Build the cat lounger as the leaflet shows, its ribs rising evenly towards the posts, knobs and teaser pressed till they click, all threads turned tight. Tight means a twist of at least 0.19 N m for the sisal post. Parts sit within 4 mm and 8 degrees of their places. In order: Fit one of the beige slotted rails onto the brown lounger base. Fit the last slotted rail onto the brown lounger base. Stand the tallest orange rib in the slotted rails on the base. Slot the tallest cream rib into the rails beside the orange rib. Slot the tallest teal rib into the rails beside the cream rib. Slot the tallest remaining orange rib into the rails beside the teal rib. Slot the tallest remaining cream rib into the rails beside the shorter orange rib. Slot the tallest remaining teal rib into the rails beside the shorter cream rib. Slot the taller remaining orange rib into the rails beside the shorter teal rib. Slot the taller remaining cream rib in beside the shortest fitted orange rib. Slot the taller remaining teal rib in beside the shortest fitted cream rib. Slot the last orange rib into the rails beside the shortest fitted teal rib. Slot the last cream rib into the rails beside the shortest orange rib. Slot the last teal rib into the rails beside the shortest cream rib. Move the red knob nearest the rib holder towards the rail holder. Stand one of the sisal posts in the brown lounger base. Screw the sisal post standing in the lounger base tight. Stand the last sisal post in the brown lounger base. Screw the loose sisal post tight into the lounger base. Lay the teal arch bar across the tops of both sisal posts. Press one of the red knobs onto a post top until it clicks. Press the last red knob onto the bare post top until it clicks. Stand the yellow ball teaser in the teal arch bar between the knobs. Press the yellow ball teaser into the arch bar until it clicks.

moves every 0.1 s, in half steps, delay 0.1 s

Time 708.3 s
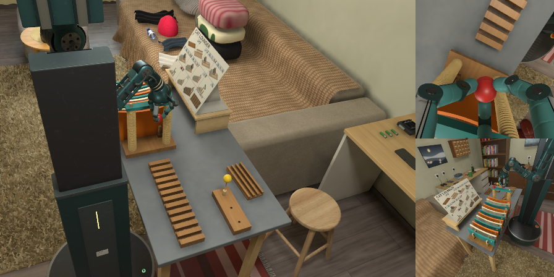C541 R474741555498600501406499467025t500480652i519511652m481511652e418719507

R421448528498480503500
R412466532499476502500
R409480532499476502500
R416488529501480503500
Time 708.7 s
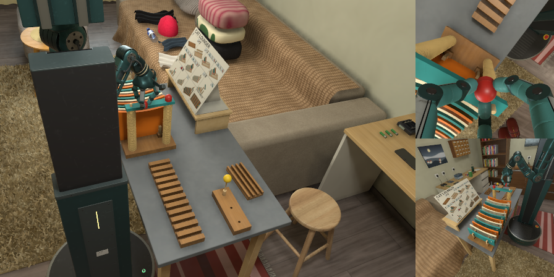C541 R457731562499600499411498454025t500480652i519511652m481511652e417719510

R437498521502484501500
R460506513502490501500
R483506506501494503500
R497504501501498503500
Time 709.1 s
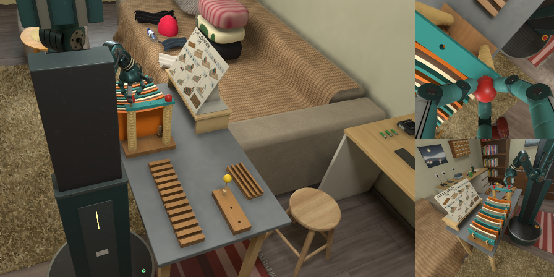C541 R444731566499600500416499446025t500480652i519511652m481511652e413719509

hold
hold
hold
hold
hold
